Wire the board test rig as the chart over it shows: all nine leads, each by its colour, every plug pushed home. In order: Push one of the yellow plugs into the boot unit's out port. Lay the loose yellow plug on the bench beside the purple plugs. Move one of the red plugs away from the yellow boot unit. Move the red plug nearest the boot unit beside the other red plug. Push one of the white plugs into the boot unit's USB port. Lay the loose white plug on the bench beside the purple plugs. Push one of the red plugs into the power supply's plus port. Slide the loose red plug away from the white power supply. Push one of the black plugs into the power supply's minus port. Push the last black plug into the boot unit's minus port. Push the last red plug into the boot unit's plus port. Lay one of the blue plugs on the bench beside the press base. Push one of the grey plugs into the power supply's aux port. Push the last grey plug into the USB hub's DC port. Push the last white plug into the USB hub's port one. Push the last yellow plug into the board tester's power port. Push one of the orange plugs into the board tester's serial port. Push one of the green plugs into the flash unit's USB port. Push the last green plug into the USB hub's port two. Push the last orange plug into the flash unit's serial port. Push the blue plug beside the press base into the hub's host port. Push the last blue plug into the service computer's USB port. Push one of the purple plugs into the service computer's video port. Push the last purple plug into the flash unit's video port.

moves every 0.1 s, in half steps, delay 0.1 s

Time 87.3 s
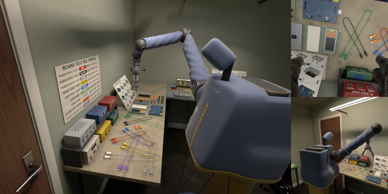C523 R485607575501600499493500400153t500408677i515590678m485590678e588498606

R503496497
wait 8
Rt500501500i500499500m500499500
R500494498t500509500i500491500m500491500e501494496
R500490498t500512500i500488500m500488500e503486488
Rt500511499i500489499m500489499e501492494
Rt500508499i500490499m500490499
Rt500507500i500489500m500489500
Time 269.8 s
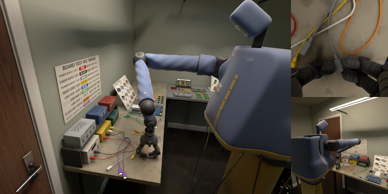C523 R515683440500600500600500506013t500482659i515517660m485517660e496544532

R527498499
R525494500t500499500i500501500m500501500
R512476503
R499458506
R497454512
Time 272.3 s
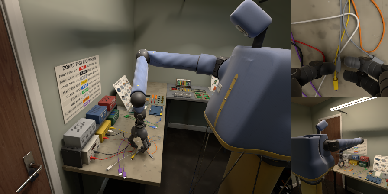C523 R499678450500600500588500452015t500481659i515518660m485518660e500540545

R505518495
R505512497
R510506494
R517500490
R519498488
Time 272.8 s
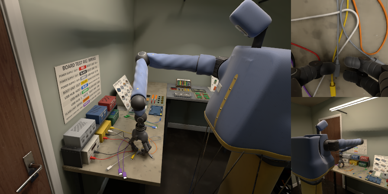C523 R500682449500600500588500452015t500481659i515518660m485518660e500544544

R519498488
R519498488
R517498488
R510504492
R502510499
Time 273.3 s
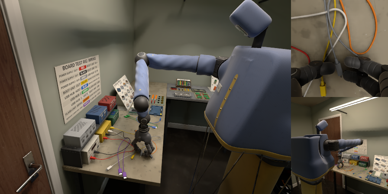C523 R505682446500600500588500452015t500481659i515518660m485518660e499546542

R500508500
hold
hold
R501500502502478500500e499490498
R501500504502460500500i500496500
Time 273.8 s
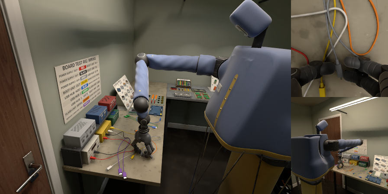C523 R505683446500600500589500455015t500481659i515517660m485518660e499547542

R500500502500472500500i500495500
Ri500495500
Ri500495500
R502498499i500495500
Ri500495500
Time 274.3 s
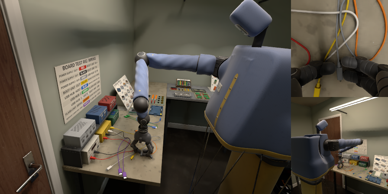C523 R504684447500600500595500470011t500481658i515511660m485518660e499545541

Ri500495500
Ri500495500
Ri500495500
Rt500507497i500496497m500495498
Rt500513494i500492494m500490495
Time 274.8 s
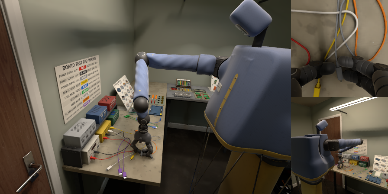C523 R505684447500600500595500470009t500481659i515506661m485518660e499545541

Rt500516491i500489492m500487493
Rt500515492m500487494
Ri500487492
R500496498t500515492m500488494
R500488498m500487494
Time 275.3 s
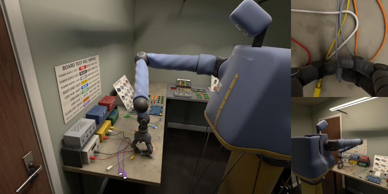C523 R505684447500600500595500470003t500485657i515506660m485515659e499545541

R502480499t500516491i500486492
R502474499t500515491i500487493m500490496
R502470499t500513493i500488494m500492497
R502468499t500511494i500490495m500493498
R500470498t500509495i500491495m500495498
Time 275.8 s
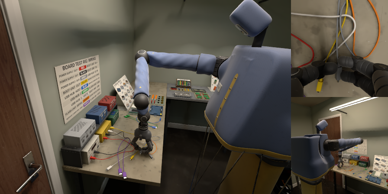C523 R505678447500600500595500470002t500485659i515506661m485512659e499541542

R501480496t500507496i500492496m500496499e500482498
Re500490500
Rt500508495m500495498
Rt500509495i500491495
Rt500510494m500494497
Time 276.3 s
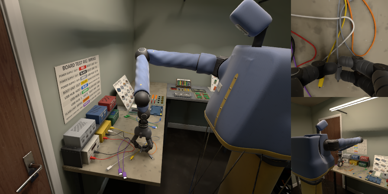C523 R504675447500600500595500470002t500485660i515506662m485512660e499538542

Ri500490494
R502482507t500511494
R505456522502502500500
R508430535500506500500t500511493i500489493m500493496
R510414544500510500500
R511408548502512500500t500512492i500488493m500492496e536434561
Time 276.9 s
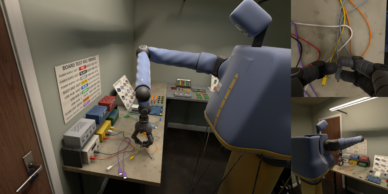C523 R505668451500600500595500469002t500485660i515506662m485512660e502532548

R509406546502512500500e539432557
R508402543500512498500t500513492i500487493m500491496e546430557
R507398539500514498500
R507396531502516499500t500514491i500487492m500491495
R506394526502516499500
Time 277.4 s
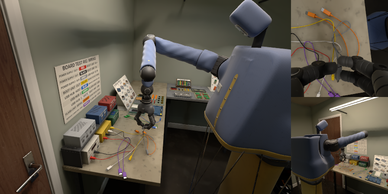C523 R507640465499600499590500457001t500485660i515505662m485512660e514512564

R503394519500516498500t500516490i500486491m500490495e547434535
R503392513500516498500e545432526
R502390507502518499500t500517489m500489494e541436518
R501390504502518499500e540440514
R500392502500518498500t500517488i500485490m500488493e542444515
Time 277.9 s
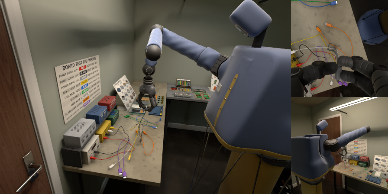C523 R508611471499600500582501443001t500485660i515505662m485512660e526494572

R500390500500516498500e541444510
R502390500502516499500t500518488i500484490m500487493e539446508
R502390500502516499500e538448505
R502390500500516498500t500519487i500484490e540448504
R500390500500516498500e541450502
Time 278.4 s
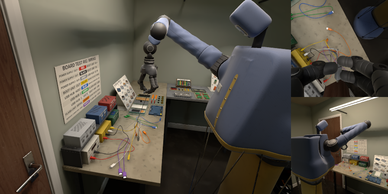C523 R508581472499600500572500431001t500485660i515505661m485512660e538477575

R502392500500514498500e539452500
R502392500502512499500e538450495
R500396500502510500500e539448491
R502404499502508500500e547442487
R502420499500506498500e550440484
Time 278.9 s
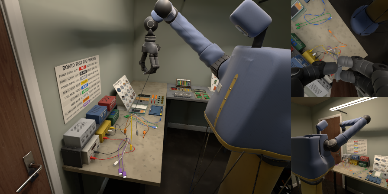C523 R507554473500600500563500423000t500485660i515505661m485512660e550462574

R502438499500506498500e550444484
R502460499e536460488
R503482497e516484496
hold
hold
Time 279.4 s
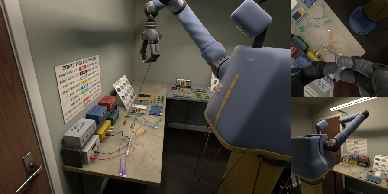C523 R507537473500600500559500420000t500485660i515505661m485512660e560450570

hold
hold
hold
R505498495
hold
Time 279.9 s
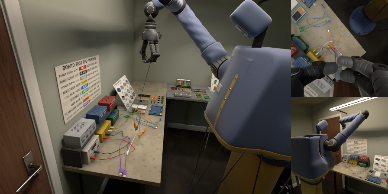C523 R507538474500600500559500420000t500485660i515505661m485512660e560450570

hold
hold
hold
R505496497
hold
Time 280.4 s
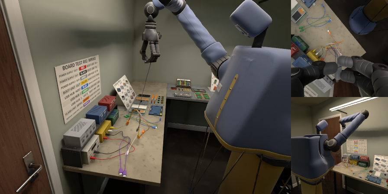C523 R507538474500600500559500420000t500485660i515505661m485512660e560450570

hold
hold
hold
hold
hold
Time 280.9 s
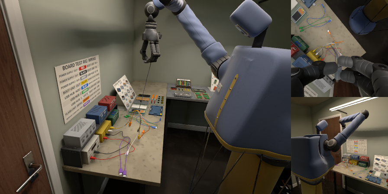C523 R508538474500600500559500420000t500485660i515505661m485512660e560450570

hold
hold
hold
hold
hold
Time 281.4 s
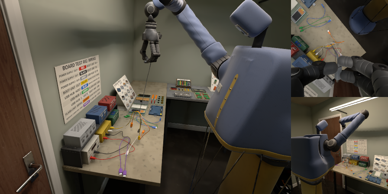C523 R508538474500600500559500420000t500485660i515505661m485512660e560450570

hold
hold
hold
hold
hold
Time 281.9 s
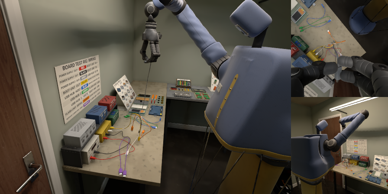C523 R508538474500600500559500420000t500485660i515505661m485512660e560450570

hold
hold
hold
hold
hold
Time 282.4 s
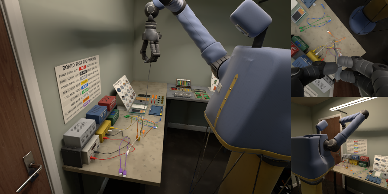C523 R508538474500600500559500420000t500485660i515505661m485512660e560450570

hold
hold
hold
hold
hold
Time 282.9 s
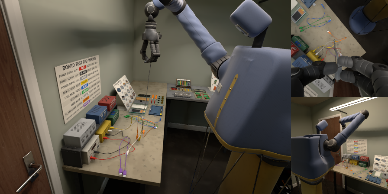C523 R508538474500600500559500420000t500485660i515505661m485512660e560450570

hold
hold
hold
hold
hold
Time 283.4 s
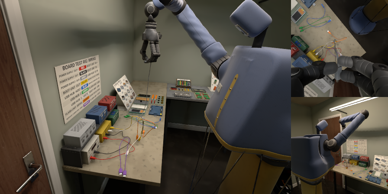C523 R508538474500600500559500420000t500485660i515505661m485512660e560450570

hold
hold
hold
R505470495e532468489
R506440493e565434473
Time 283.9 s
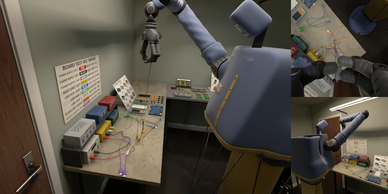C523 R508538474500600500559500420000t500485660i515505661m485512660e560450570

R511418490e572430467
R511414490e557448471
R508414494e556450467
R505418495e571440454
R506428493e575440449
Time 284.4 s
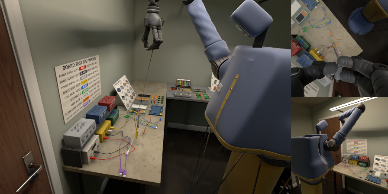C523 R509518472500600500559500420000t500485660i515505661m485512660e578433561

R508442492e553458460
R506464493
hold
R500498500
hold
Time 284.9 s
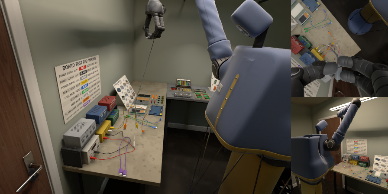C523 R510505472500600500559500419000t500485660i515505661m485512660e589423552

hold
hold
hold
hold
hold
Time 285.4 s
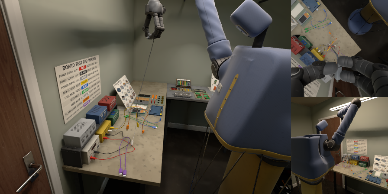C523 R510505472500600500559500419000t500485660i515505661m485512660e590423552

hold
hold
hold
hold
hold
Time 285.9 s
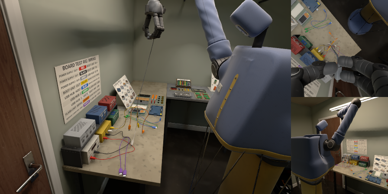C523 R510505472500600500559500419000t500485660i515505661m485512660e589423552

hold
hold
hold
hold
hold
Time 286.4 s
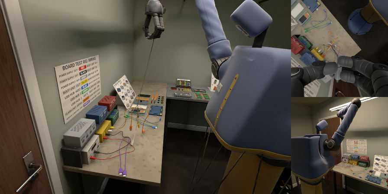C523 R510505472500600500559500419000t500485660i515505661m485512660e589423552

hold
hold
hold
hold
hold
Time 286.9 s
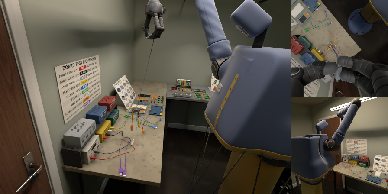C523 R510505472500600500559500419000t500485660i515505661m485512660e589423552

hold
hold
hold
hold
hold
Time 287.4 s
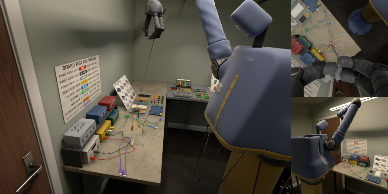C523 R510505472500600500559500419000t500485660i515505661m485512660e589423552

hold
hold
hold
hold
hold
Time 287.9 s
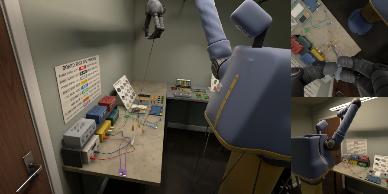C523 R510505472500600500559500419000t500485660i515505661m485512660e589423552

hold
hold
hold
R525504482
R546514466
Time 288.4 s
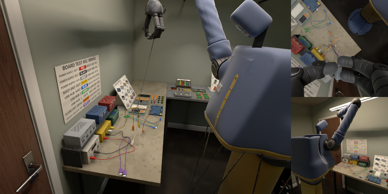C523 R510506472500600500559500419000t500485660i515505661m485512660e589423552

R560518457
R565520454e500508515
R563520454e499506512
R559518455e493508513
R549516463e491510512
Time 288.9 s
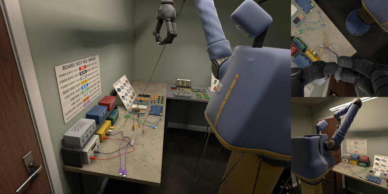C523 R526511460499600501559501419000t500485660i515505661m485512660e590424554

R538512472
R522506485
hold
hold
R503496495
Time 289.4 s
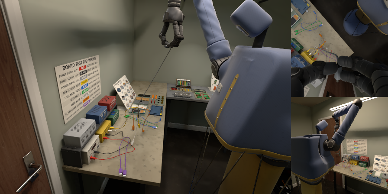C523 R532514456500600500559500419000t500485660i515505661m485512660e588425555

hold
hold
R522496487
R541494477
R546494474
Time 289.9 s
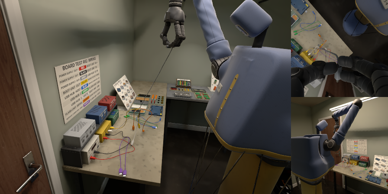C523 R534514455500600500559500419000t500485660i515505661m485512660e588425556

R546494474
R546494474
R544494474e491506504
R544494474e476512506
R544494474e478510505
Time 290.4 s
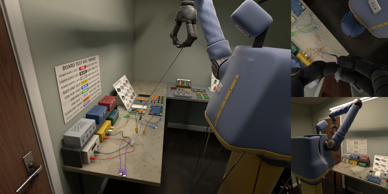C523 R546513449499600500559501419000t500485660i515505661m485512660e588425555

R544494474e492504500
R548494473e500500498
R548494473
R546494474
R541496475e478508499
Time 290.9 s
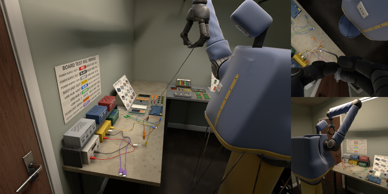C523 R558512442499600500559501419000t500485660i515505661m485512660e586425553

R536496478e461514498
R522498487e470514503
R508498494e488508505
Re497506505
hold
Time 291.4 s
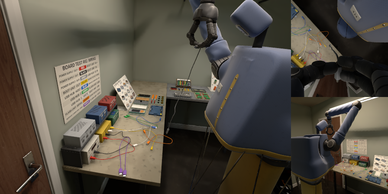C523 R565511438500600500559500419000t500485660i515505661m485512660e581426552

hold
hold
hold
hold
hold
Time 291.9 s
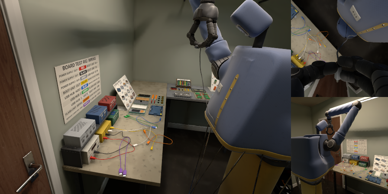C523 R565511438500600500559500419000t500485660i515505661m485512660e580427552

hold
hold
hold
hold
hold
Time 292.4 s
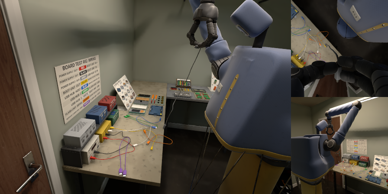C523 R565511438500600500559500419000t500485660i515505661m485512660e580427552

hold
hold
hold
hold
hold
